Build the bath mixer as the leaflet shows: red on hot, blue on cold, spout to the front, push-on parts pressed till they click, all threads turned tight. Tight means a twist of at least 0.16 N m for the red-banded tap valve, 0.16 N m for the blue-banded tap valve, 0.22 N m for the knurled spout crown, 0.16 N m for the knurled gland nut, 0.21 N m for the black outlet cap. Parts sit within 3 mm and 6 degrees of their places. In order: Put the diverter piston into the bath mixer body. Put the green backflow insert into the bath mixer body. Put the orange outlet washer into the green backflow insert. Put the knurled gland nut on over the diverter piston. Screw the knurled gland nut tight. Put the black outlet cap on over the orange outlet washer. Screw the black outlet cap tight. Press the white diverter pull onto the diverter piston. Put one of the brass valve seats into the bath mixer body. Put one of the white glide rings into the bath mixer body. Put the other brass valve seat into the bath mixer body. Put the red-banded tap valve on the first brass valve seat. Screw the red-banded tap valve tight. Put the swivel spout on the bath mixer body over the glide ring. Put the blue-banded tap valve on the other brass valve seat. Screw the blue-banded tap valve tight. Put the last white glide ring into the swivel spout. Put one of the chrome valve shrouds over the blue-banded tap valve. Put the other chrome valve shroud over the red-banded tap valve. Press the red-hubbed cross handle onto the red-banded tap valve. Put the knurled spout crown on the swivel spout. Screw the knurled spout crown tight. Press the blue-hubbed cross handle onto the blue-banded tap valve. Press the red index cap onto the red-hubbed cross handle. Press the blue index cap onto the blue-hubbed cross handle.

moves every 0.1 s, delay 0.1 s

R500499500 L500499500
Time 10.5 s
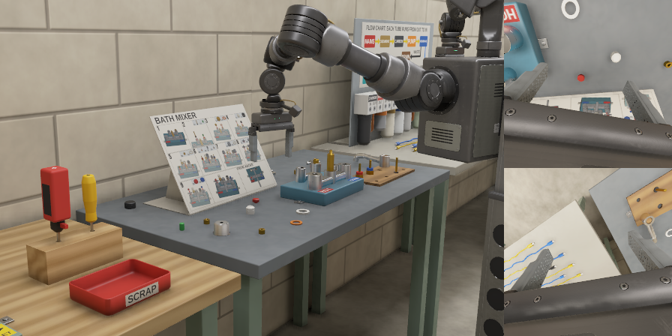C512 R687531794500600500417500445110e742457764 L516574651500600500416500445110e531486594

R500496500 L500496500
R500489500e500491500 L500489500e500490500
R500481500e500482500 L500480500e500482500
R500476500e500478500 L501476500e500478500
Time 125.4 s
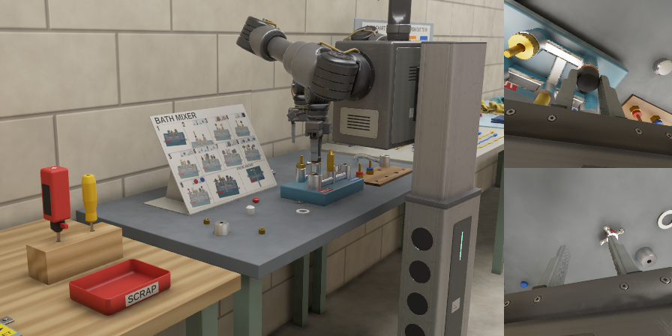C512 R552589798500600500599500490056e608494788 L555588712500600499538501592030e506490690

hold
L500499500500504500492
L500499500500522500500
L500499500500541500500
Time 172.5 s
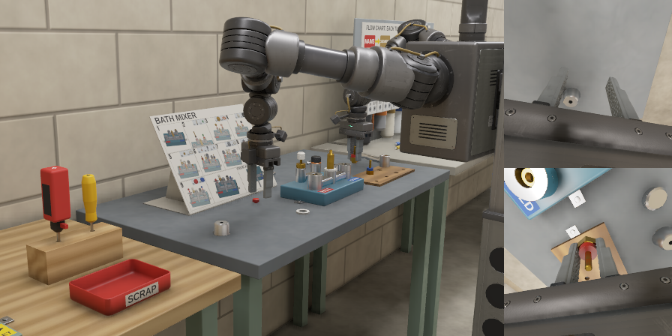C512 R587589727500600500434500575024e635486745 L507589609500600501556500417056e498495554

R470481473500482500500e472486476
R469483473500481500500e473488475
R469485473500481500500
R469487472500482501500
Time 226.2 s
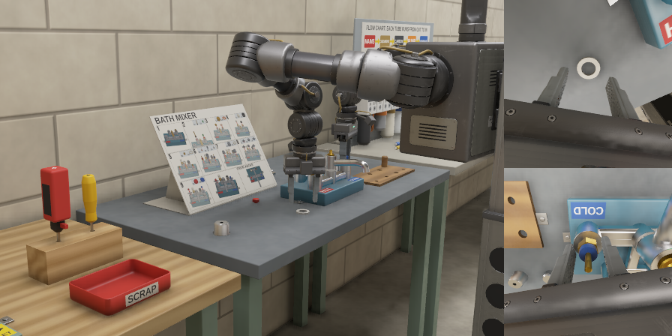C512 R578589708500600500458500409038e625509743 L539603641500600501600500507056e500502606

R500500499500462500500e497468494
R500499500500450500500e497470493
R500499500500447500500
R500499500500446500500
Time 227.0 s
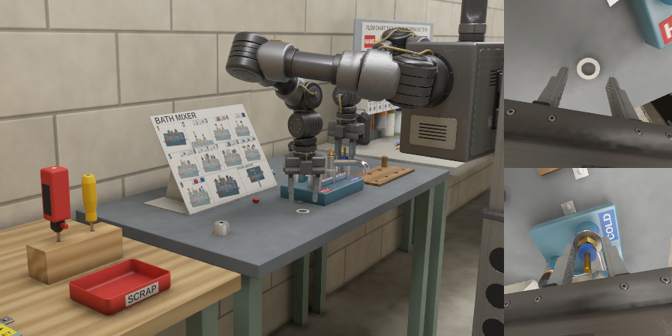C512 R578589708500600500581500442038e624496740 L539603642500600501600500507056e500502606

R501499500500447500500e499490496
R500499501500446500500
R500499501500446500500
R500499500500447500500
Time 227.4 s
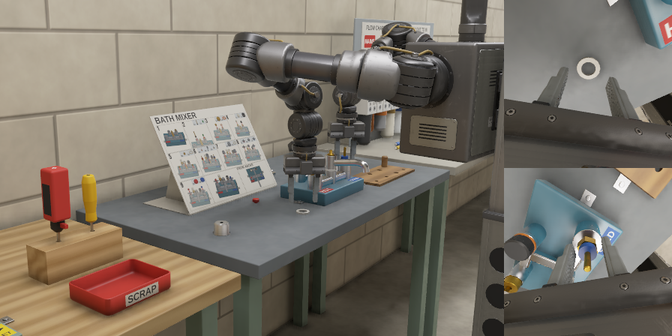C512 R578589708500600500596500528038e623491738 L539603641500600501600500507056e500502606

R500498499500447500500
R501498500500446500500e498488494
R500499500500446500500
R500499500500446500500
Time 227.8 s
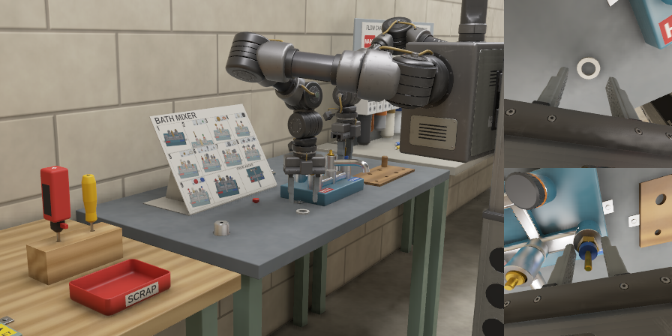C512 R578589708500600500547500588038e622487736 L539603641500600501600500507056e500502606

R500499500500446500500
R500498500500446500500
R500499500500447500500e498490494
R500499500500447500500
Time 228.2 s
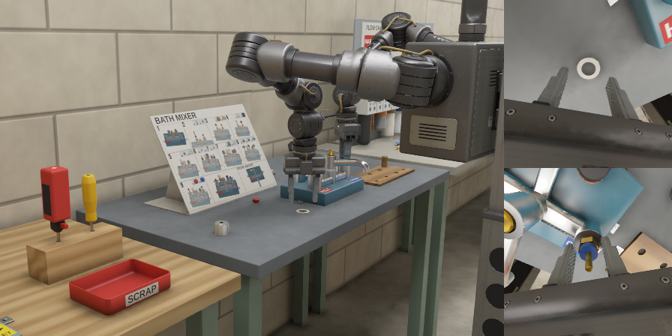C512 R578589707500600500478500598038e622485735 L539603641500600501600500507056e500502606

R500498500500447500500
R501498500500447500500
R500499500500446500500e499497498
R500499500500446500500
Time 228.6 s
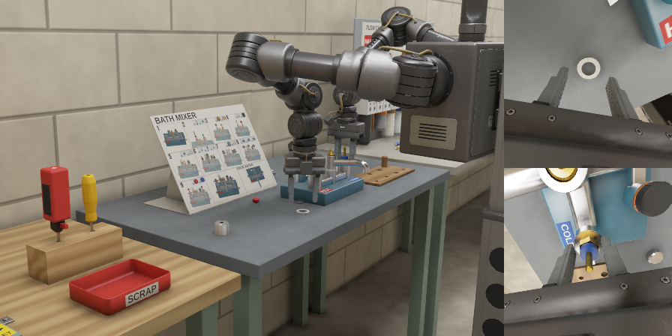C512 R578589708500600500410500543038e621481732 L539603641500600501600500507056e500502606

R500499500500447499500
R500498500500463499500
R500499500500484500500
hold
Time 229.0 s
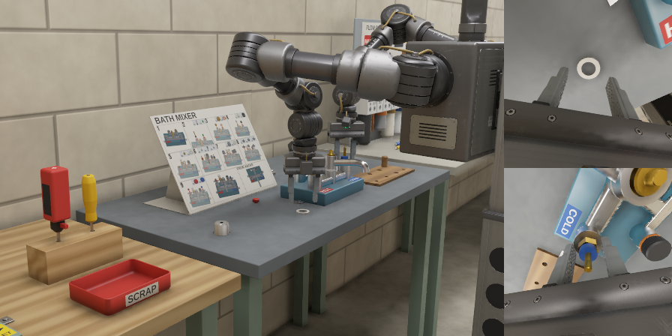C512 R578588708500600500400500490038e620479731 L539603641500600501600500507056e500502606

R501499500500500500478
hold
hold
hold
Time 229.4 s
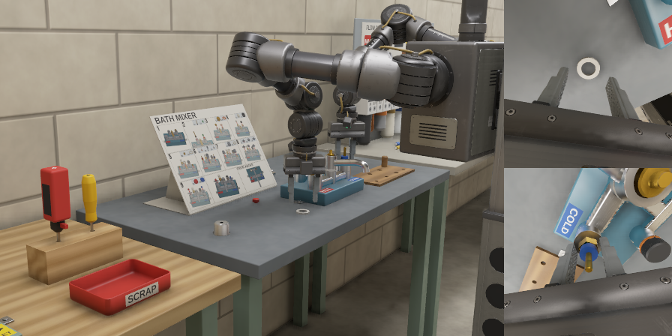C512 R578589708500600500400500490025e620479731 L539603641500600501600500507056e500502606

hold
hold
R501499500500501500500
R501499500500516500500
R501499500500538500500
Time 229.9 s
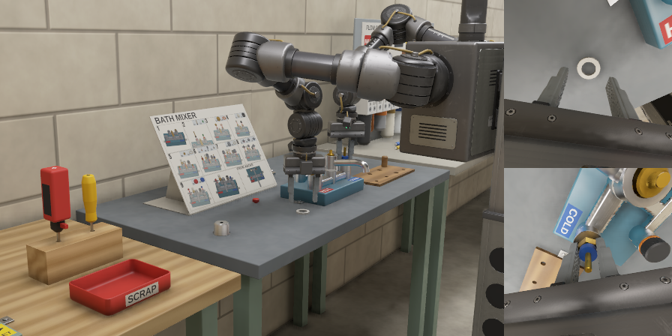C512 R578589708500600500400500500024e620479731 L539603641500600501600500507056e500502606

R501499500500551500500
R501499500500554500500
R501499500500554500500
R501499500500555500500e503508506
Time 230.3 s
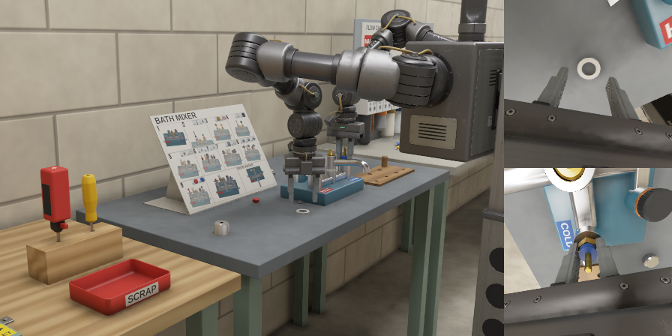C512 R578589708500600500429500571024e621484734 L539603641500600501600500507056e500502606

R501499500500555501500
R501499499500555501500
R501499499500554500500
R502499499500554500500e501508504
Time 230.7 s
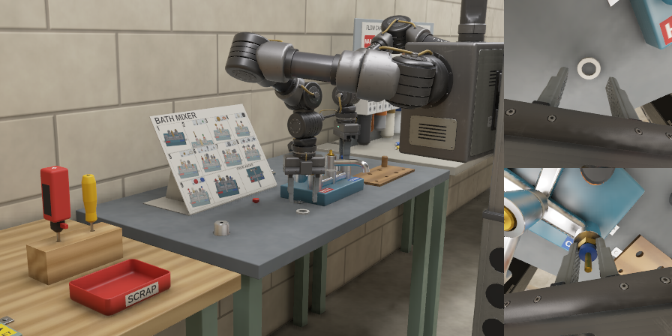C512 R578589708500600500504500600024e622488737 L539603642500600501600500507056e500502606

R502499499500554500500
R502499499501554500500
R502499499501554500500
R502499499500555500500e501508503
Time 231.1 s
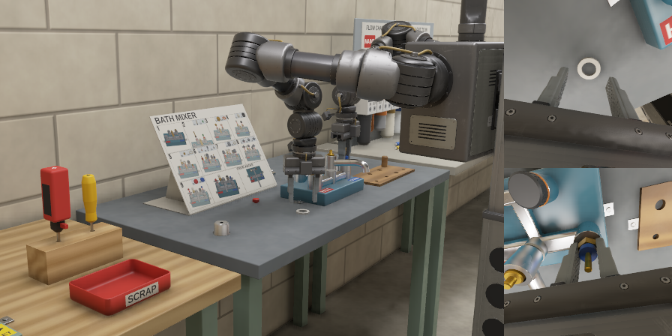C512 R578589708500600500568500574024e623491738 L539603642500600501600500507056e500502606

R501499498500555500500
R501499498500555500500
R501499498500554500500e500508502
R501499498500554500500e499496498
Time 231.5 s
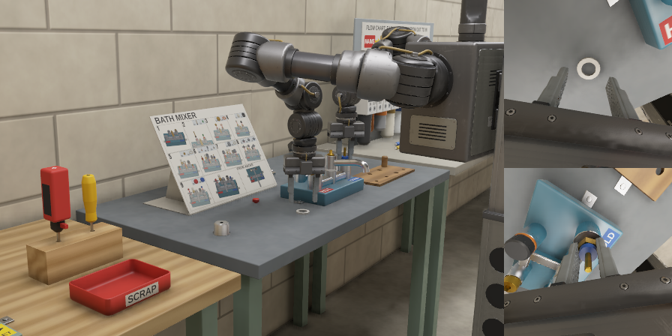C512 R578589708500600500600500500024e624495740 L539603642500600501600500507056e500502606

R501499498500555500500
R501499498500554500500
R500499498500554500500e499499499
R500499498500554500500e498493497
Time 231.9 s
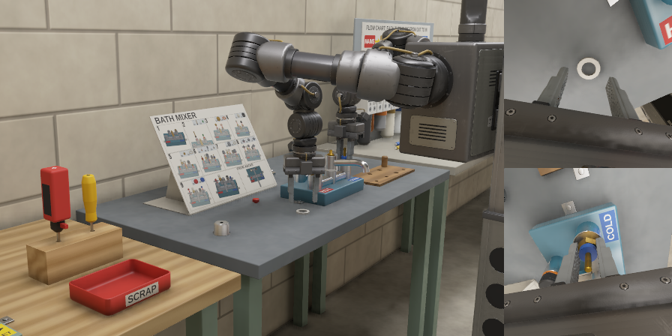C512 R578589708500600500569500427024e624496740 L539603642500600501600500507056e500502606

R500499498501555500500
R500499499501555500500
R500499499500554500500e501505502
R500499499500553500500e499496498
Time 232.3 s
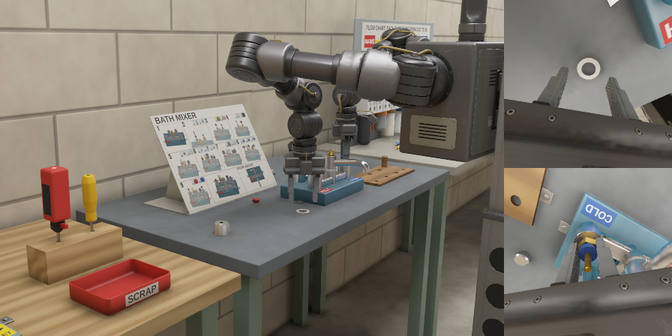C512 R578589708500600500493500400024e624496740 L539603642500600501600500507056e500502606

R500499499500538500500
R500499499500517500500
hold
hold
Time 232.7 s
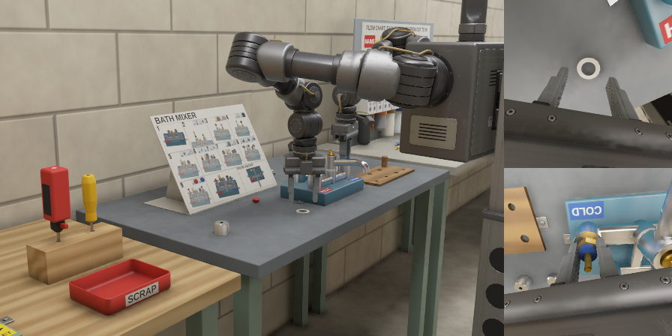C512 R578589708500600500451500413024e624495740 L539603641500600501600500507056e500502606

R500499499500500500514
hold
hold
hold
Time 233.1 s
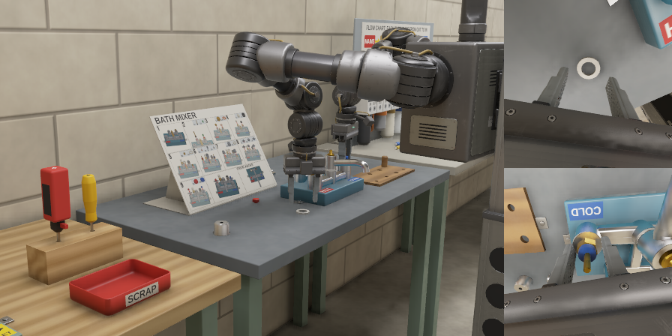C512 R578589707500600500451500413038e624496740 L539603641500600501600500507056e500502606

R500499501500493500500
R500499501500473500500e500492498
R500498500500455500500
R500498499500447500500
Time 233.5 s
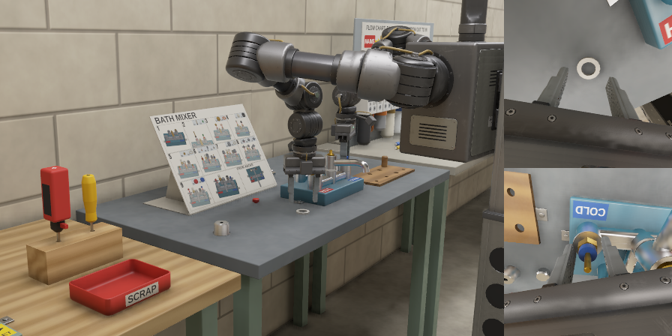C512 R578589708500600500476500403038e623494739 L539603641500600501600500507056e500502606

R500499500500446500500
R501499500500447500500e499490496
R501499500500446500500
R500498500500446500500
